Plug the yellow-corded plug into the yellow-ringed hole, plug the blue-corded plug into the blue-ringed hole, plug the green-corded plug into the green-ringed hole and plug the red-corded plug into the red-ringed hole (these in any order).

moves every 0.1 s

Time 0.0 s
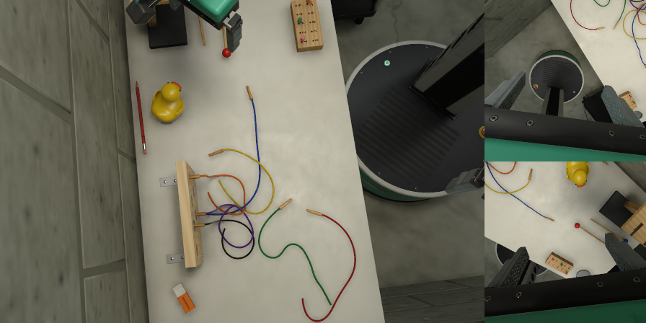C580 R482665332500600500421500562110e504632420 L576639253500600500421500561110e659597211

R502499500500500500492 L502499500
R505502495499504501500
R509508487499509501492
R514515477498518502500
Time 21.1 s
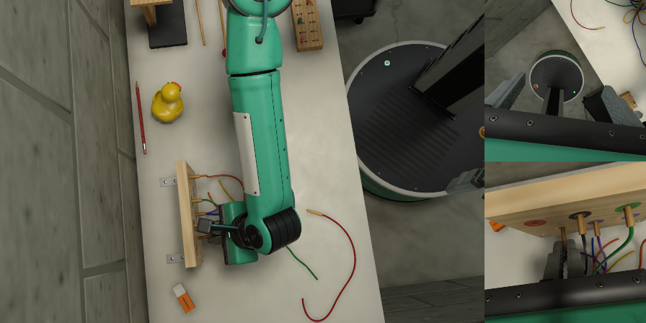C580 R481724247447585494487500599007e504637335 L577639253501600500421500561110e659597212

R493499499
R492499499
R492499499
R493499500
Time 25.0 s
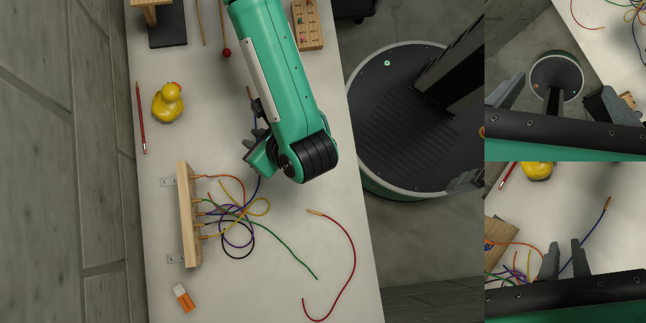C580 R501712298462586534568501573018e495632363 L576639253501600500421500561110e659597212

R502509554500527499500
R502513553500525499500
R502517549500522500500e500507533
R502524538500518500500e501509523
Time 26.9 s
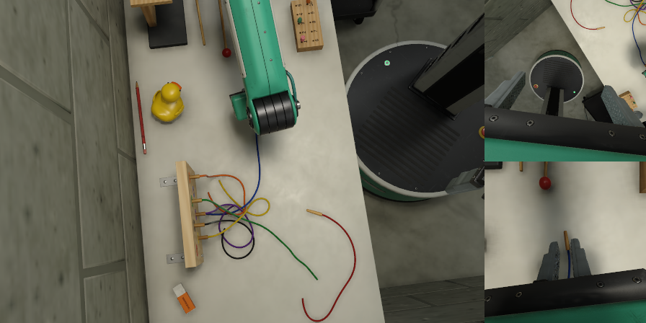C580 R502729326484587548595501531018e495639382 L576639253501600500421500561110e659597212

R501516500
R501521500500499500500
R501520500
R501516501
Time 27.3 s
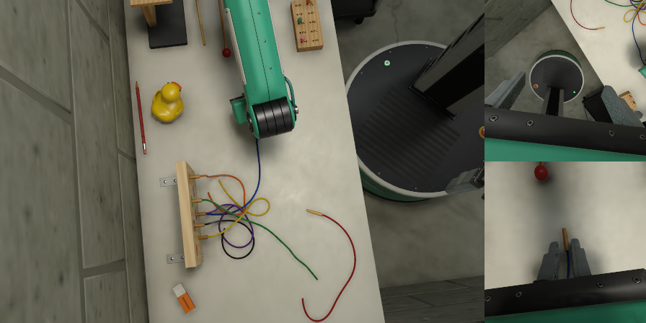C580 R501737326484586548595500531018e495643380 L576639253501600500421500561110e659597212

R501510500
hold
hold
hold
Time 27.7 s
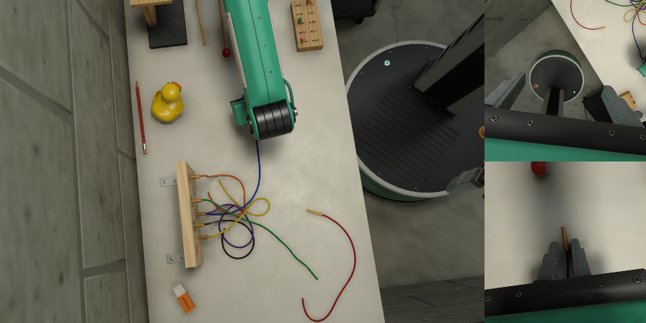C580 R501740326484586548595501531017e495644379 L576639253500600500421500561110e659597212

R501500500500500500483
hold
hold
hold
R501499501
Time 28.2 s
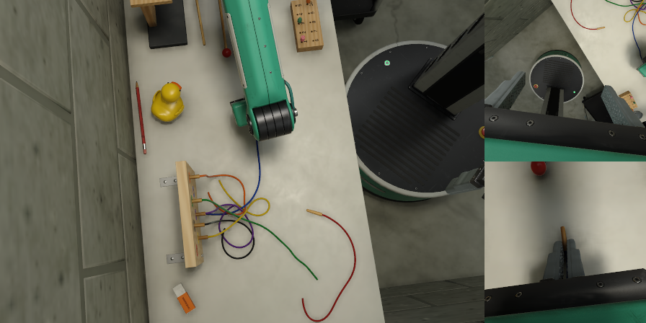C580 R501740326484586548595501531007e495644379 L576639253501600500421500561110e659597212

R501492501
R501482500500499500500
R502468497500493500500
R502459493500486500500e498480503
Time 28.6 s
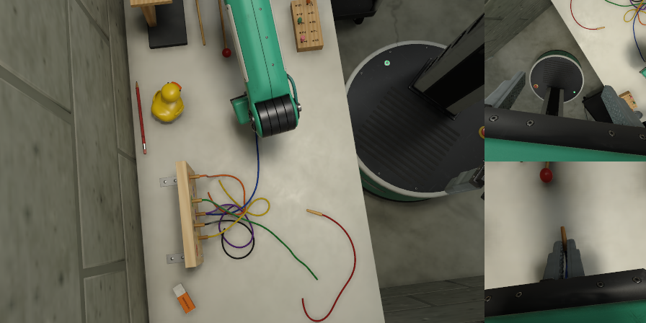C580 R502731325481587546593500538007e495641381 L576639253501600500421500561110e659597212

R502455481500478501500e498477492
R501457468501472501500e499481480
R502468457502468501500e499486471
R502480450501466501500e501489464
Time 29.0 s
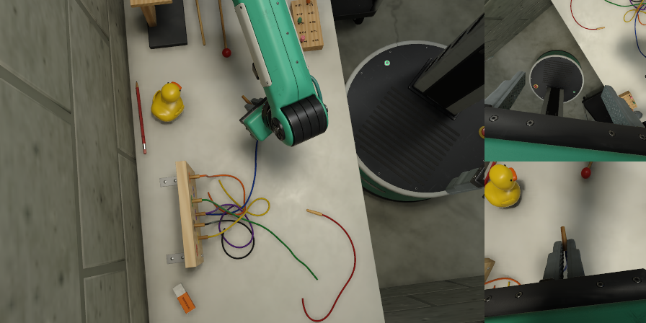C580 R502716312463586536570500572007e494633375 L577639253501600500421500561110e659597212

R502490447501465501500
R501494445500465501500
R497500446500465501500
R492503446499466501500
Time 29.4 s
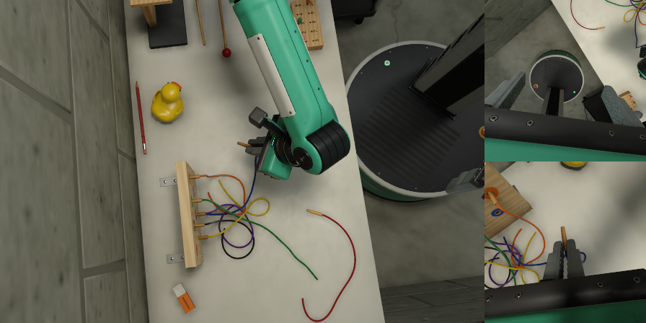C580 R501714289449585514526500596007e495631361 L576639253501600500421500561110e659597212

R483509450499469500500
R474514456500472500500
R469516470500479500500
R467516482499486501500e500505499
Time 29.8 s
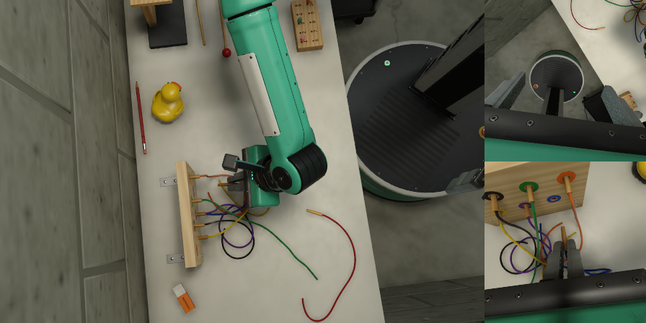C580 R490720272447585496491499600007e497632355 L576639253501600500421500561110e659597212

R473513493e501504499
R480509497499498500500
R490504499
hold
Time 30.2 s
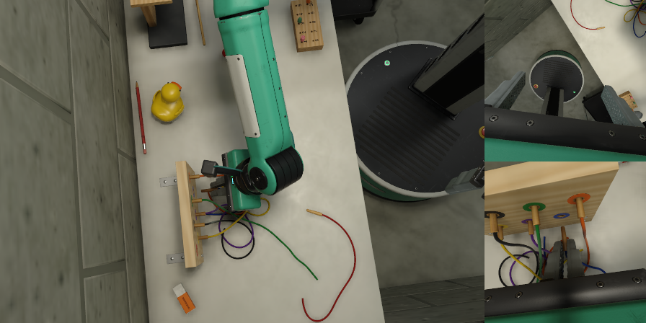C580 R482724271447585493487500599007e497633355 L576639253501600500421500561110e659596211

hold
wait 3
R501498501
R502498501
hold
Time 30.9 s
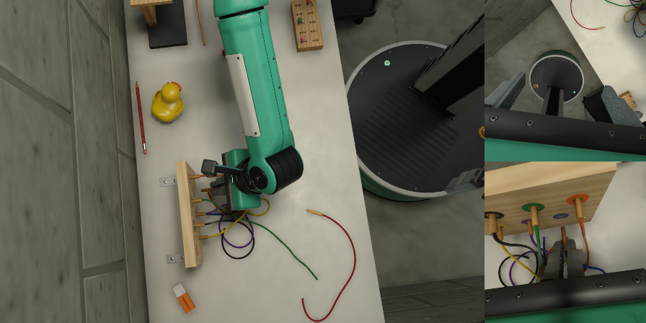C580 R482724271447585493487500599007e496633356 L576639253501600500421500561110e659596211

hold
hold
R497499500
R493499499
R492499499
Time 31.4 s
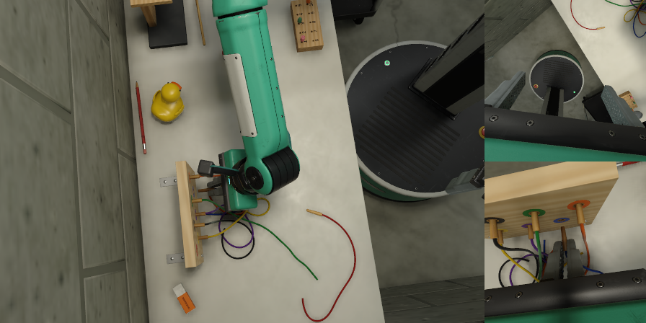C580 R480724271447585493487500599007e496633356 L576639253501600500421500561110e659596211

R493499499
R494499500
R495498500
R495498500
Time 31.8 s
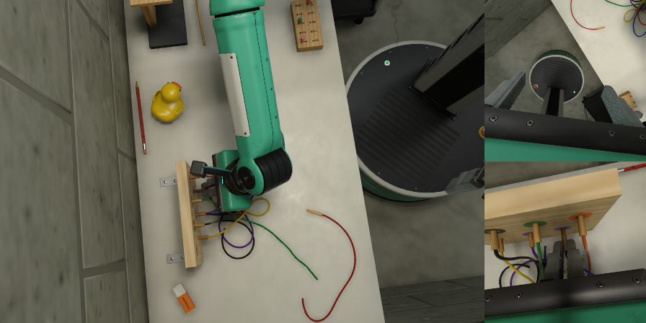C580 R478724270447585493487500599007e496633356 L576639253501600500421500561110e659596211

R494498499
R492498499
R492499499
R493499499
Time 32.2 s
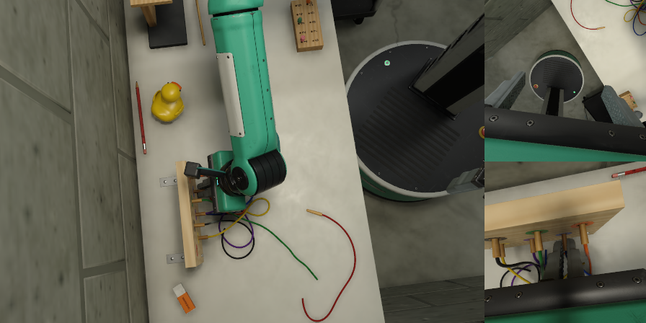C580 R476724270448585493487500599007e496633356 L577639253500600500421500561110e659596211

R493498500
R494498500
hold
hold
R499498500
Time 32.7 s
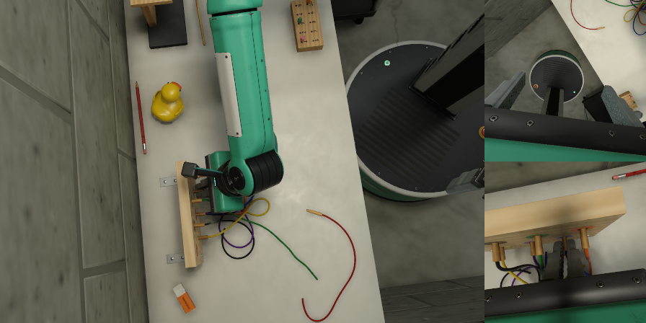C580 R475724270448585493487500599007e496633356 L577639253501600500421500561110e659596212

R501498501
hold
R501498501500501501511
hold
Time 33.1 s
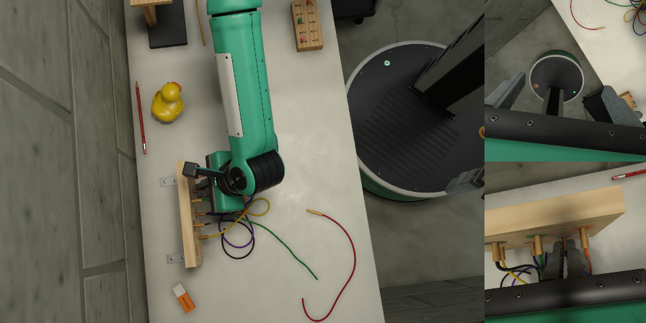C580 R474724270447585494488500599016e496633356 L576639253501600500421500561110e659596211

hold
hold
hold
hold
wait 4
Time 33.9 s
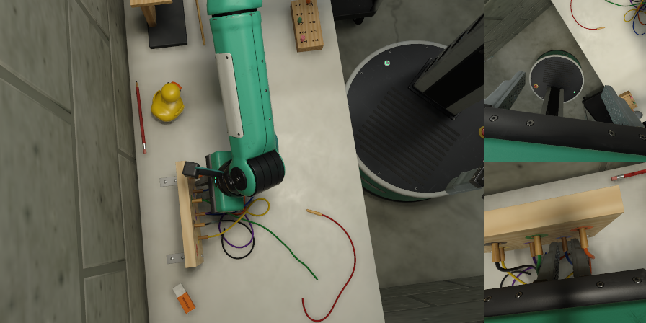C580 R475724270447585494488500599017e496633356 L576639253501600500421500561110e659596211

R509495501
R517491502
R528488502
R537488500500501500500
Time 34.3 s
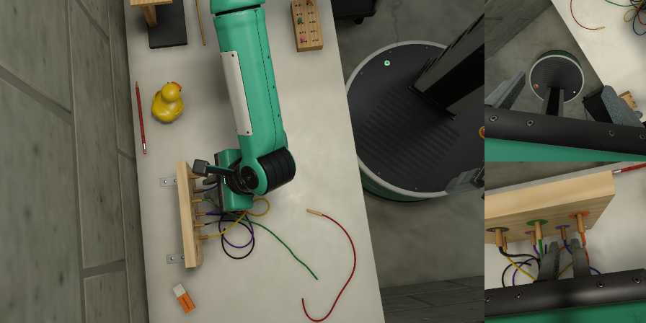C580 R481721271447585494488500599018e496632356 L576639253501600500421500561110e659596211

R547490497500505500500
R551494495500508499500
R554499492500510499500
R554502490501512499500e513506460
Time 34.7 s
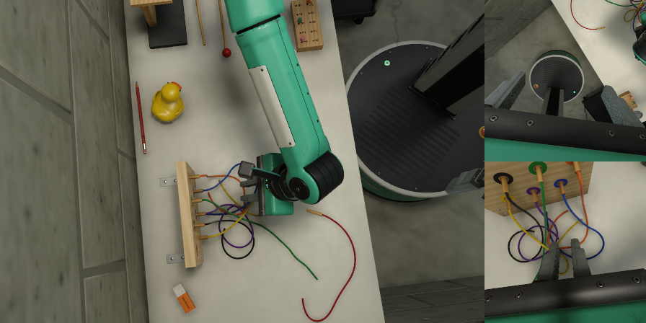C580 R498719269447585497496501600018e498633348 L576639253501600500421500561110e659596211

R554504489500514499500
R552506488500514499500
R552508488500513499500
R550510488500512499500
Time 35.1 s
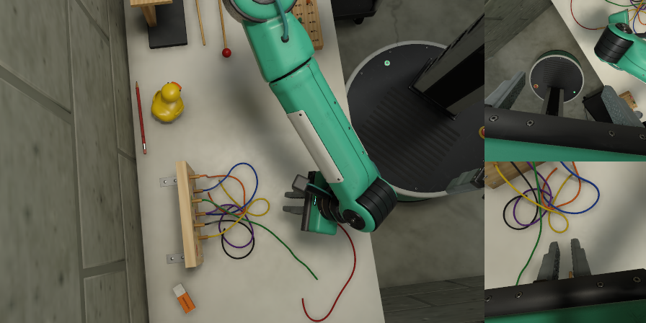C580 R523722263449586509518501598018e505638331 L577639253501600500421500561110e659597212

R544510489500509499500
R537512491500507500500
R525512495500505500500
R514511498
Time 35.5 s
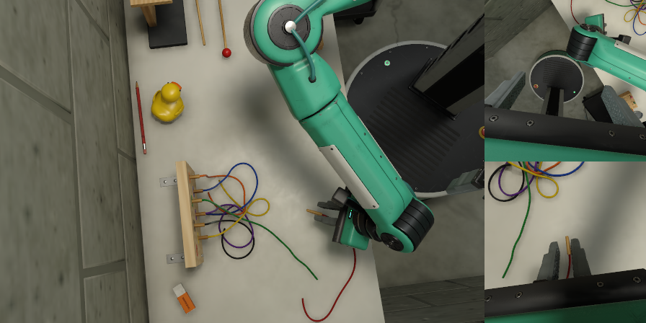C580 R538727259451586514528500596018e513644320 L577639253500600500421500561110e659597212

R506507500500501499500
hold
R500499500
hold
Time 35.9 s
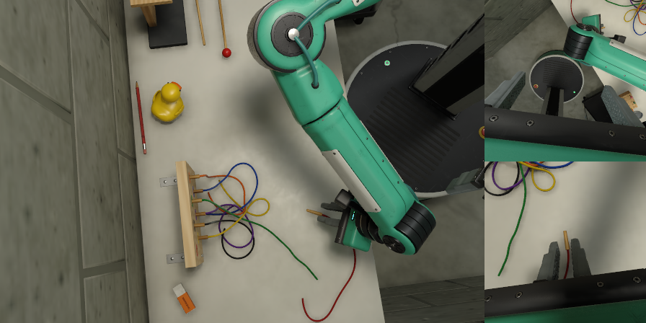C580 R539729259452586515529500596018e514645319 L577639253500600500421500561110e659597212

hold
hold
R500499501
hold
R500500501
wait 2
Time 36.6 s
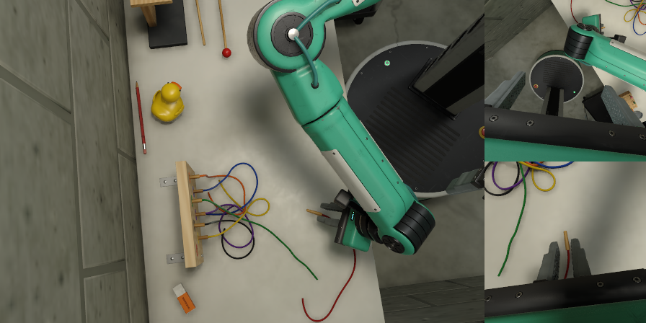C580 R539729259452586515529500596018e514645319 L577639253500600500421500561110e659597212

hold
R500507501
R501516501
R501522501
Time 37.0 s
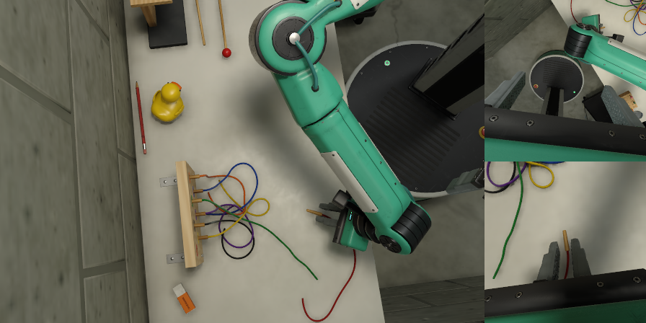C580 R539733259452586515529500596018e514647319 L577639253500600500421500561110e659597212

R501521501
R501516501
R502510501
hold
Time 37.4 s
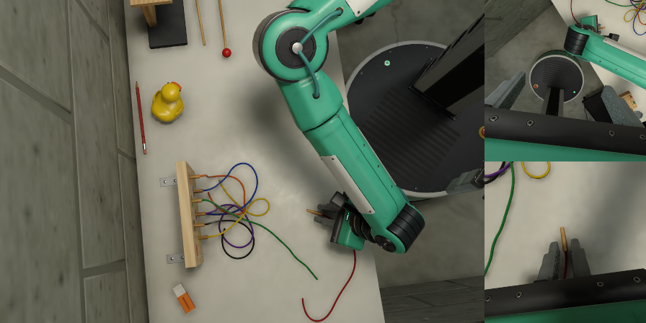C580 R539739259452586515529500596017e516651318 L577639253500600500421500561110e659597212

hold
hold
R501501500500500500483
hold
hold
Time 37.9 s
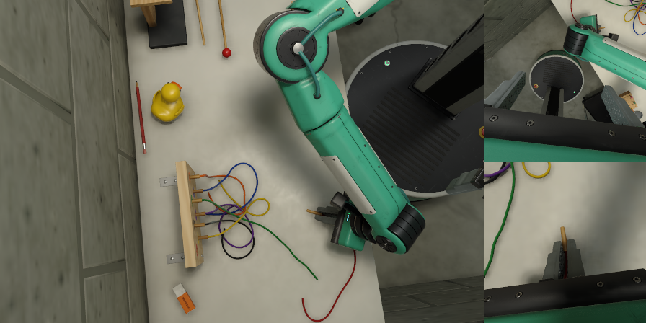C580 R539739259451586515529500596007e516652318 L577639253500600500421500561110e659597212

hold
R500499501
R500493501
R499483501
R496470499499497500500
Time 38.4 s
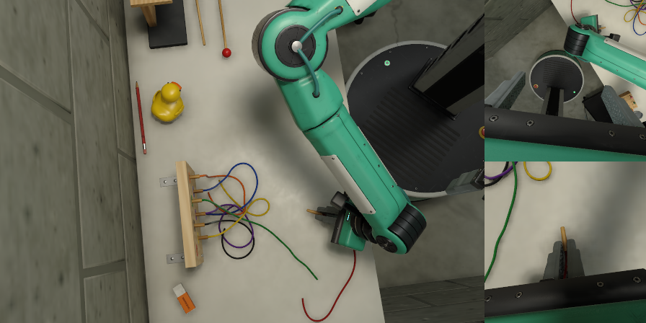C580 R539737259452586515529500596007e515650319 L577639253501600500421500561110e659597212

R492461497500495501500
R480458493500492501500
R469462488500490501500
R459469484500488501500
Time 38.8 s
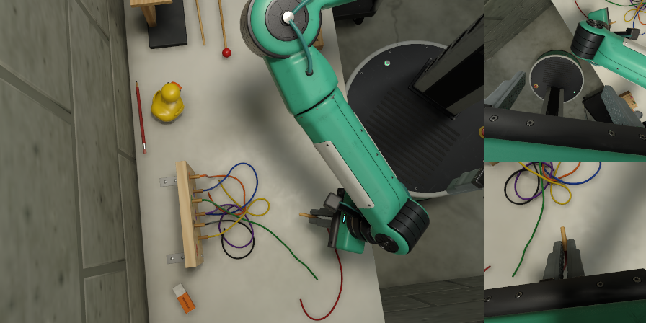C580 R531721256449586509519501598007e510639323 L577639253500600500421500561110e659597212

R454476482500487501500
R451482481500487501500
R450486481500487501500
R449489482500488501500
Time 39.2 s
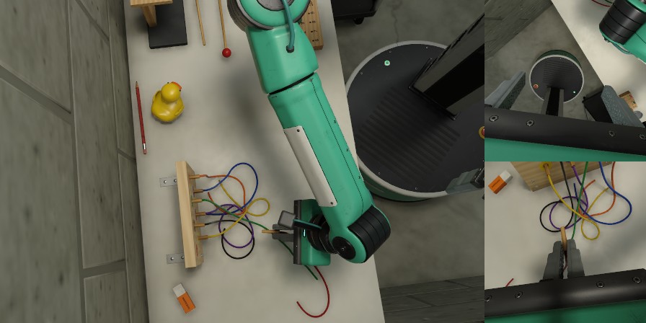C580 R511713248448585500500500600007e507632328 L577639253500600500421500561110e659597212

R449491483500489501500
R455496487499492501500
R461500491499495501500
R471502495
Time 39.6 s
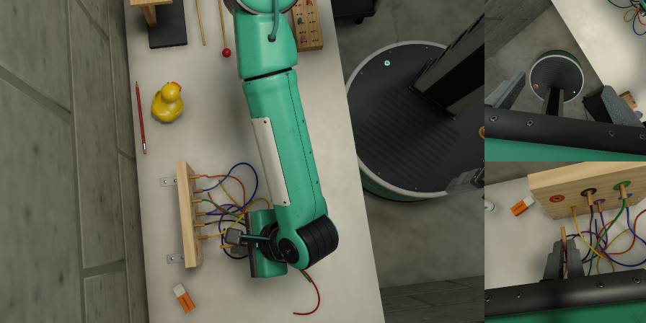C580 R491711242447585494488500599007e505632332 L576639253501600500421500561110e659597212

R480502497
R491501499
hold
hold
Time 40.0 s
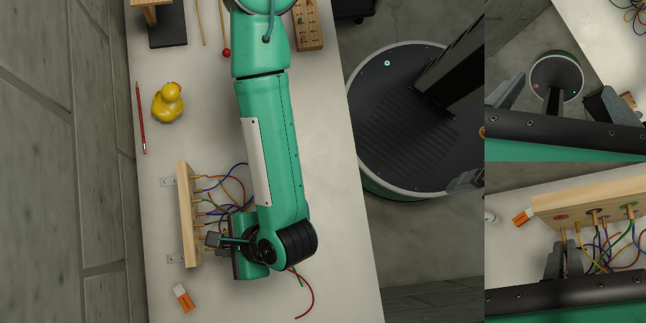C580 R486712241447585493488500599007e505632332 L576639253501600500421500561110e659597212

hold
hold
hold
R502499500
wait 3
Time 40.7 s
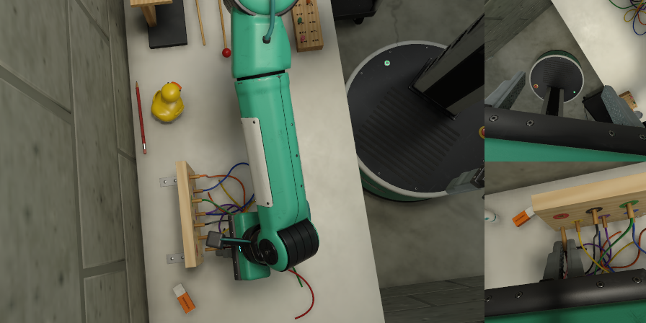C580 R486712241447585493488500599007e505633332 L577639253501600500421500561110e659597212

R497499500
R493499500
R492499500
R493498500
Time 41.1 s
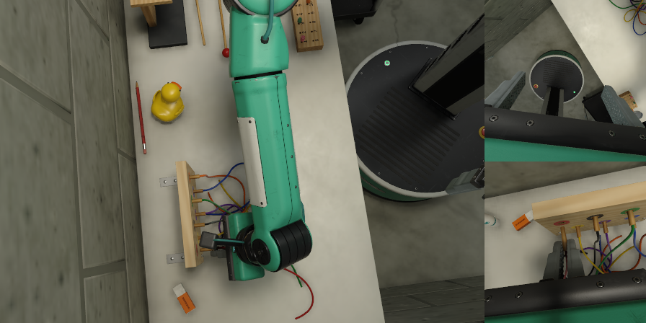C580 R483712241447585494488500599007e505633332 L576639253501600500421500561110e659597212

R494498499
R495498499
R494499499
R493499500
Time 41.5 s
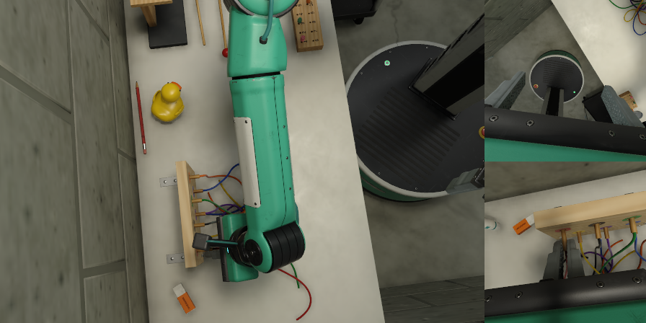C580 R481712241448585494488500599007e505633332 L577639253500600500421500561110e659597212

R492499500
R492499500
R493498500
R492498500
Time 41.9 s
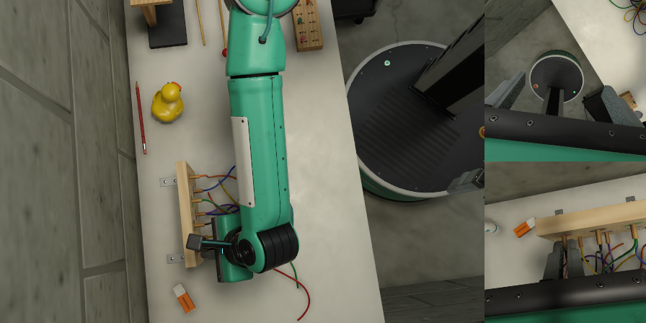C580 R479712240448585494488500599007e505633332 L577639253500600500421500561110e659597212

hold
R496498500
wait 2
R499498500
R501498501
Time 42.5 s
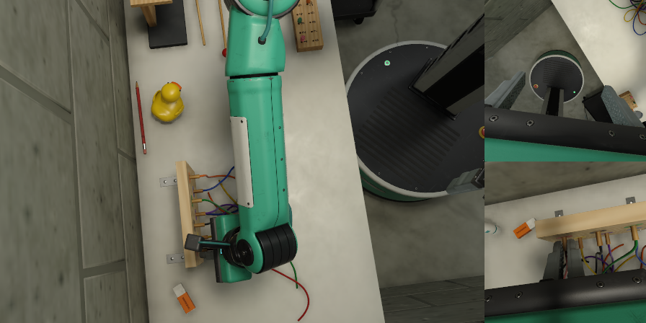C580 R478712240448585494488500599007e505633332 L577639253500600500421500561110e659597212

hold
R501498501500500501510
hold
hold
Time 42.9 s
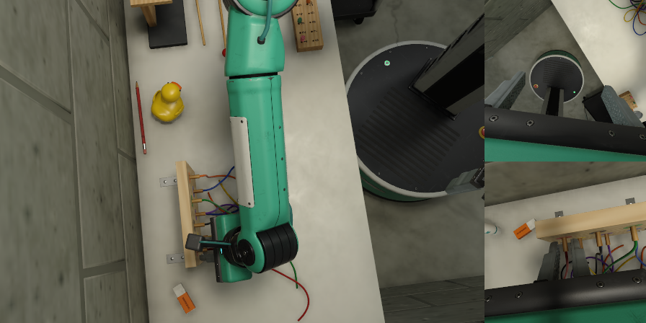C580 R478712240447585494488500599017e505633332 L576639253501600500421500561110e659597212

hold
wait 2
R508495501
R516491502
R525485504
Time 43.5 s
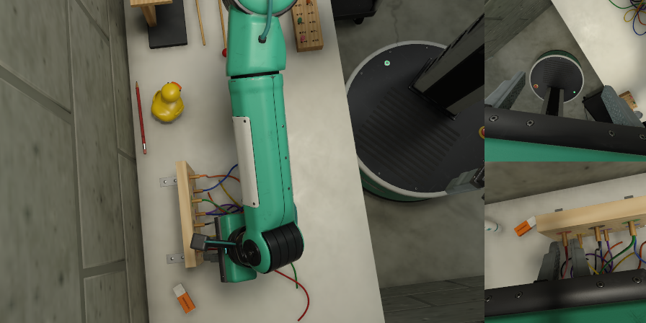C580 R480711240447585494488500599017e505632332 L576639253501600500421500561110e659597212

R532481505
R538476505
R540472505
R537473505
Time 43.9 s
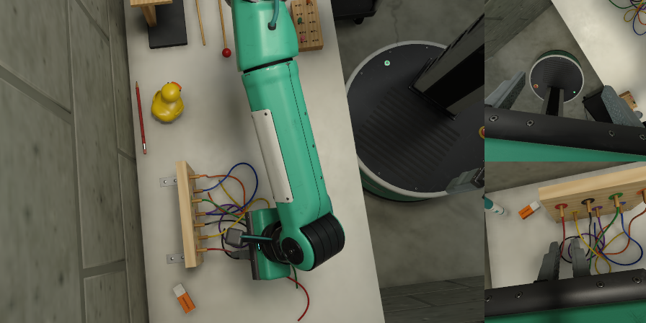C580 R493703242447584493488500599017e504627333 L577639253501600500421500561110e659597212

R530476504e503484496
R522482503
R515486502
R508493502
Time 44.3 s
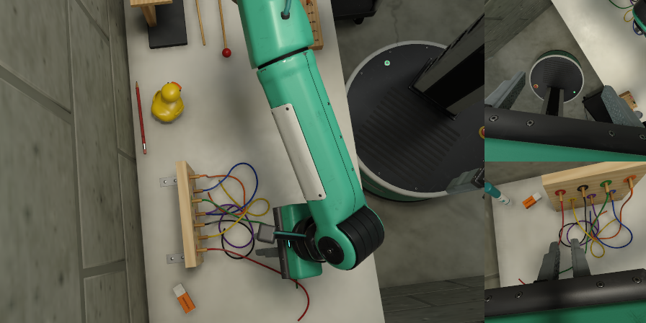C580 R505694244447584493488500599017e505621332 L577639253500600500421500561110e659596212

hold
hold
hold
hold
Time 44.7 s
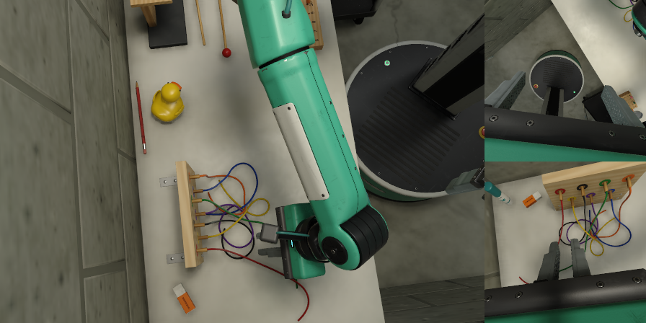C580 R506693244447585494488500599017e505621332 L576639253501600500421500561110e659596212

hold
hold
hold
hold
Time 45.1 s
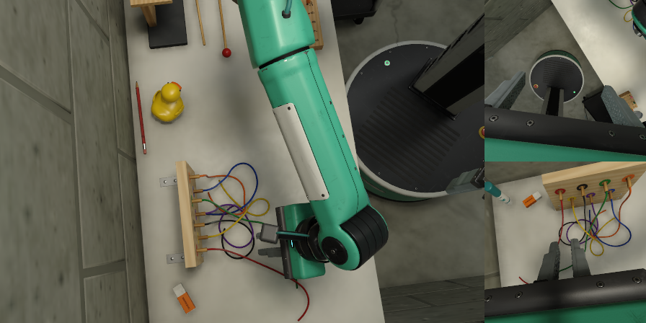C580 R506693244447585494488500599017e505621332 L577639253501600500421500561110e659596212

done
